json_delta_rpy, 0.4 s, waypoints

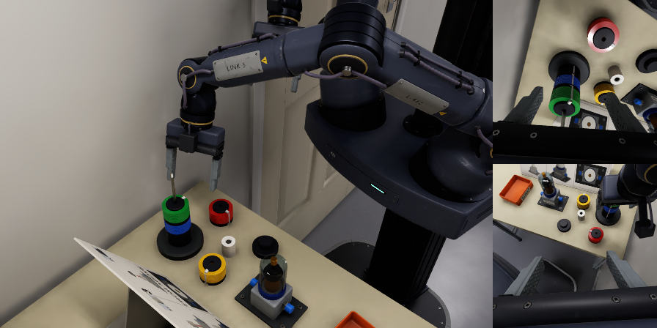R 274 -194 1098, 48 38 -79, 62 -78 0, 86. L 494 -176 950, 27 18 -95, -58 82 -1, 86. Base. Camera 822 477 1622, -44 -61 -66, -82 58 1

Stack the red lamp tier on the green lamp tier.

{"right": {"position": {"x": 0.9, "y": 0.2, "z": 0.1}, "rotation": {"roll": -0.1, "pitch": 0.0, "yaw": 0.0}}, "left": {"position": {"x": -61.2, "y": 11.2, "z": -59.6}, "rotation": {"roll": -11.0, "pitch": 15.5, "yaw": 6.7}}}
